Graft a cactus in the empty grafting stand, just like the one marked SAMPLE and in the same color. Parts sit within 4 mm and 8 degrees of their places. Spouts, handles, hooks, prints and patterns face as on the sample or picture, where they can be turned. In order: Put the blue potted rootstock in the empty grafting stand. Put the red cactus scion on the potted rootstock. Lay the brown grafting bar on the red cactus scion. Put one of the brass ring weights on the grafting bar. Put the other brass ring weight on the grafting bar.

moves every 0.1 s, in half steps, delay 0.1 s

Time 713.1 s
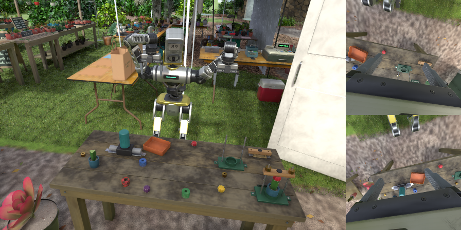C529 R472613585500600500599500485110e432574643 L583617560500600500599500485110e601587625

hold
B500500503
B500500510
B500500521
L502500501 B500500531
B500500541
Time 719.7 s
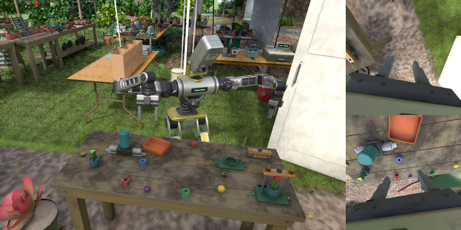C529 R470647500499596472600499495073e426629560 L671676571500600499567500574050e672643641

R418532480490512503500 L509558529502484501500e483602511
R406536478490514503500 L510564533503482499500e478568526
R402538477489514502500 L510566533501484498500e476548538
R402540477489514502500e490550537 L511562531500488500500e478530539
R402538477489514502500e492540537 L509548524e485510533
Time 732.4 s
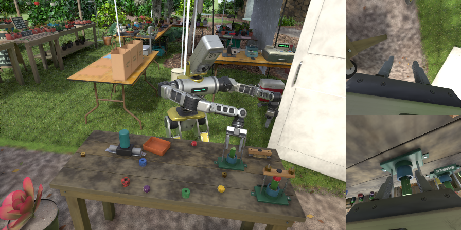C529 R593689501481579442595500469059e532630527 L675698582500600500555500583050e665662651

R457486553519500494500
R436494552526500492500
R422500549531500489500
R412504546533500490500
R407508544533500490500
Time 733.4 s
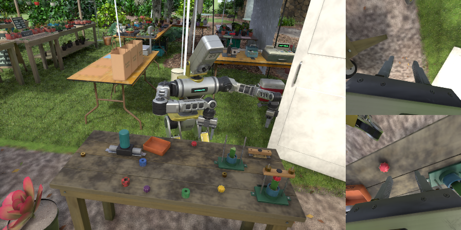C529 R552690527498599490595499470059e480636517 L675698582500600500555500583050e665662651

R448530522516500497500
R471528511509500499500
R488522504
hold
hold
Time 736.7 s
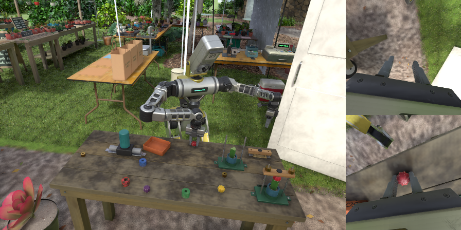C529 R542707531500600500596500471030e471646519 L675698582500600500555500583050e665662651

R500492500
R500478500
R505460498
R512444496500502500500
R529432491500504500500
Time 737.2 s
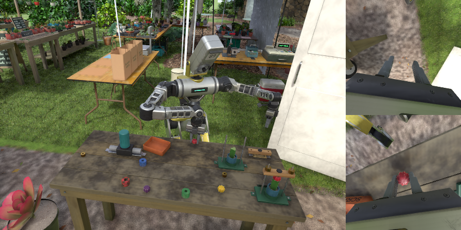C529 R543699531500600500595500470030e472642519 L675698582500600500555500583050e665662651

R547430486500506500500
R565434482500510500500
R580440477500510500500
R589446473500510500500
R594452471500512500500
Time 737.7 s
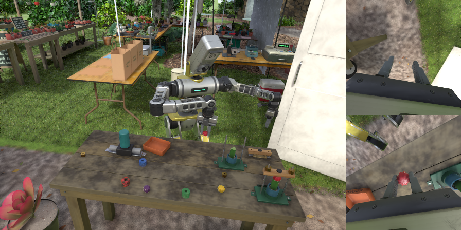C529 R562681525500600500593500462030e491633516 L675698582500600500555500583050e665662651

R596458467500512500500
R595462463500510500500
R587468456498510499500
R575474447498510499500
R556484441498508499500
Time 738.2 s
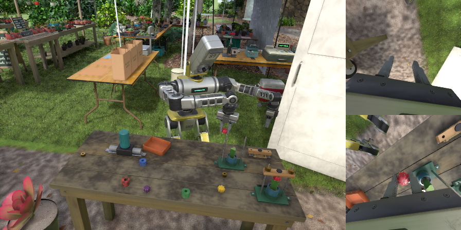C529 R586671514499600501588501453030e515627520 L675698582500600500555500583050e665662651

R538494437499506497500
R521504431499504497500
R506512428
R496518431
R493520439
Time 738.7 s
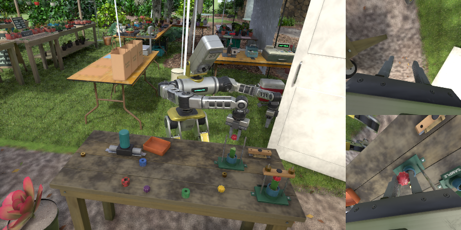C529 R591673494500600501587501450030e526628524 L675698582500600500555500583050e665662651

R493520453
R496524469
R498520482
hold
hold
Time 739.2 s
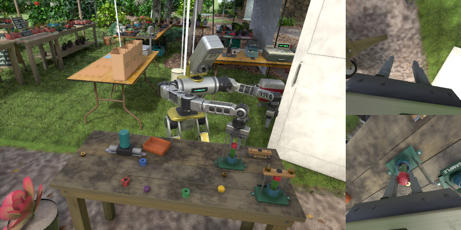C529 R590677488500600500587500450030e528630525 L675698582500600500555500583050e665662651

R500500500
hold
R500502500
R499506502500502500500
R499510502
R500510500
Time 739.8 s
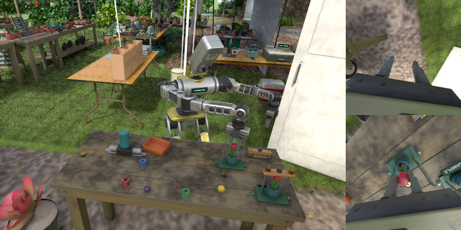C529 R590678489500600500586500449030e528631525 L675698582500600500555500583050e665662651

R500506500
hold
hold
R500502500500500500518
hold
R500500500
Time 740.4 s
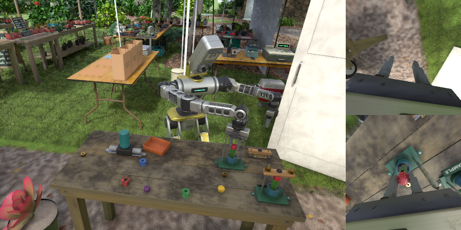C529 R590679489500600500586500449048e528632525 L675698582500600500555500583050e665662651

hold
R500496500 L499500497
R500486500 L494498487e510474495
R501472503 L488496475e519452487
R502458507 L477494456500496500500e527430469
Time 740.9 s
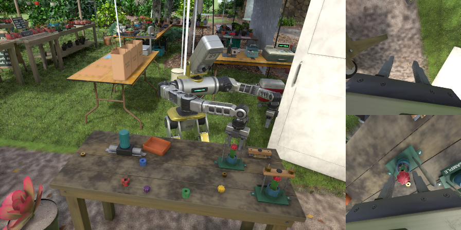C529 R590675489500600500586500449048e528630525 L673697578500600500555500583050e667657649

R501452515 L468490438500492500500
R505460535 L463486428500486500500
R506472557 L461486423500482500500e515356414
R501482564 L456486417500482500500e498378400
R496490560499502502500 L451486409497482501500
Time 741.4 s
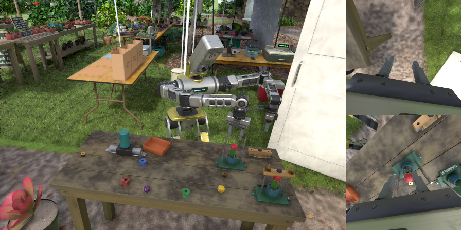C529 R591667500500600500586500449048e524625524 L663694560501600501544499590050e672623629

R474496544 L450482405497480501500
R447500524499502502500 L450484405497480501500
R422502501497502501500 L450484405497480501500
R404504484497504501500 L452486405499480502500
R396506475497506503500 L452490405500480500500e460490406
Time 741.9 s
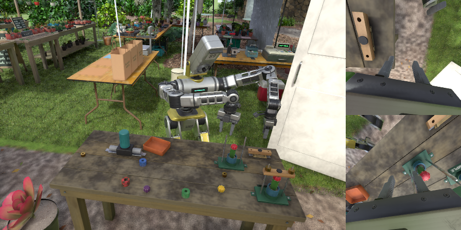C529 R572667504498600497584500446048e506625518 L648690531500600501524499597050e663609599

R395506468496506505500 L449494407498480499500e459504410
R393506466496506505500 L454502417497484501500
R393506466494506504500 L463510428499490502500
R393506466494506504500 L477518450500494500500e476522452
R396506464496506505500 L488522473e494528475
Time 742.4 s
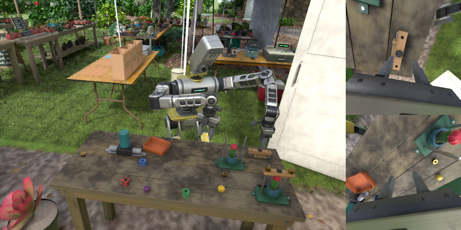C529 R545668496495600492582500442048e480627518 L639692513500600501514499599050e653612579

R396506464496506505500 L497518490e503520492
R395506466494506504500 L499508497498500499500
R393506466494506504500
R393506468494506504500
R394506470494506506500e433502536
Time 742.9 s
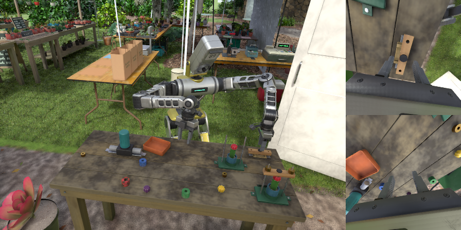C529 R516670487491599488578500438048e458630525 L638694512500600500513500599050e653615578

R393506474494506506500
R391506478496506505500
R390508482496506505500
R391508486494506504500
R391508490494506504500
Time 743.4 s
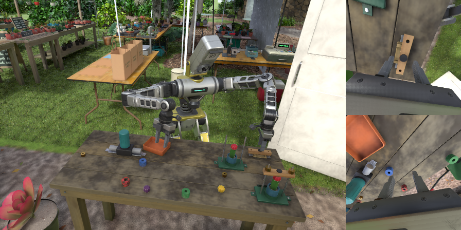C529 R486672481485598484574500433048e441632537 L638694512500600500513500599050e653615578

R392506495494506506500
R391506499496506507500
R391508505496506505500
R389508509494508504500
R390506513494508506500
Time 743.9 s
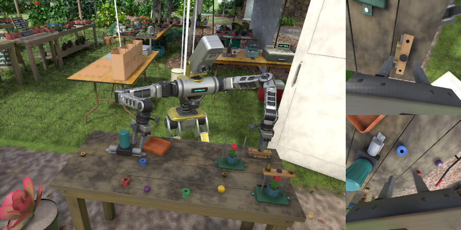C529 R455674481480596480570500429048e429636552 L638694512500600500513500599050e653615578

R390508519496506507500
R393508523496506505500
R394508527496506505500
R395508530494506504500
R394508533494506506500
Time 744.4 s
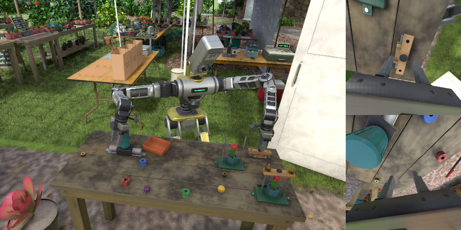C529 R425676488474594477566500425048e422639569 L638694512500600500513500599050e653615578

R395508534496506507500e486514554 Le500498500
R395510534496506505500
R399516531496506505500
R403524530498506506500
R413532525497504503500
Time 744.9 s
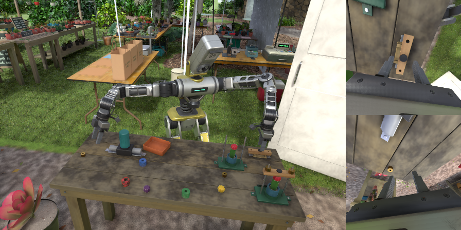C529 R395681498468591475561500421048e419642582 L638694512500600500513500599050e653615578

R424540518497502503500
R439550511499502502500e501510509
R454556505499502502500
R470550500
R484538499
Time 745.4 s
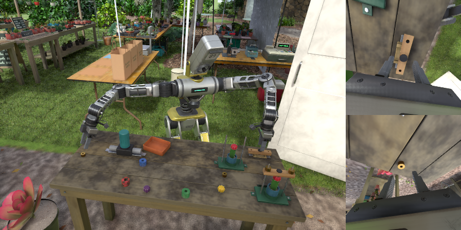C529 R381695500466591475560500420048e419643584 L638694512500600500513500599050e653615578

R494522498
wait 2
R500500500
hold
R501500498 L501500503
R503500497 L502500505500498500500 B500500497
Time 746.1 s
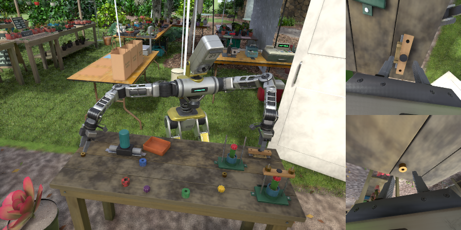C529 R381697500466591474560500420048e419643583 L638694512500600500513500599050e653615578

R505500498 L504500506 B501500495
R505500498500498500500 L504500508 B503500492
R506500494 L506500513500498500500 B504500490
R510500491500496500500 L509500518 B504500488
R513500487500496500500 L512500521500496500500 B504500486
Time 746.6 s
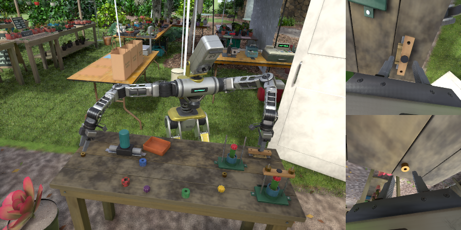C529 R379697502466591475559500419048e418642585 L637694511500600500514500599050e654614576

R516500484500496500500 L514500526500494500500 B505500484
R519500481500494500500 L516500529500494500500 B506500482
R520500477500494500500 L519500532500494500500 B506500481
R524500474500494500500 L522500535500494500500 B506500479
R526500473500492500500 L524500536500494500500 B507500478
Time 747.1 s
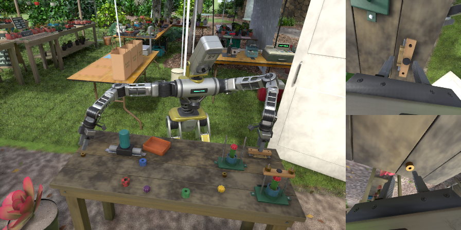C529 R378697505465591476558500418048e417642587 L635694509500600500516500599050e657613573

R527500469500492500500 L525500538502492501500 B507500478
R529500465500492500500 L526500541502492501500 B507499478
R531500464500492500500 L528500543500492500500 B507499477
R531500464500492500500 L528500543500490500500 B508500477
R533500465500490500500 L530500542500490500500 B508500477
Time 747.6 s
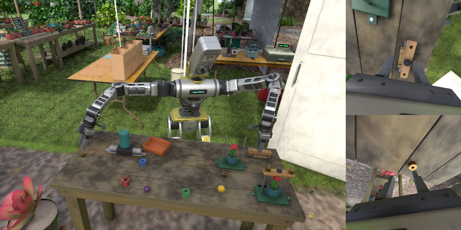C529 R376697506465591476557500418048e416641589 L634694508500600500517500599050e661613570

R534498463500490500500 L533500541500492500500 B507500478
R531500464500492500500 L530500542501492498500 B506500478
R531500464500492500500 L528500541503492499500e527518545 B506500479
R529500464500492500500 L527500539502492501500 B506500481
R529500465500492500500 L526500536500492500500 B506500483
